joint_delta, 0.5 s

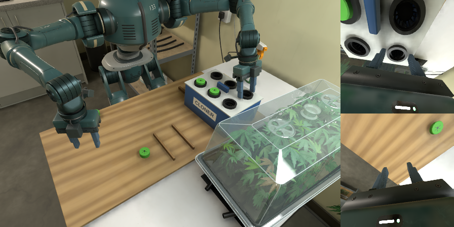R joints 108 56 -111 78 -79 86 -132, 520 -395 164, 0 0 -100, 49 87 0, 52. L joints 107 39 -112 83 -87 70 -134, 587 231 158, 26 2 -97, -3 100 1, 62. Torso joints 302. Base. Camera 1003 -400 681, -61 39 -68, 53 85 1

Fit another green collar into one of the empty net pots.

R499500500500500499500500 L524502493504519518513505 B500500500
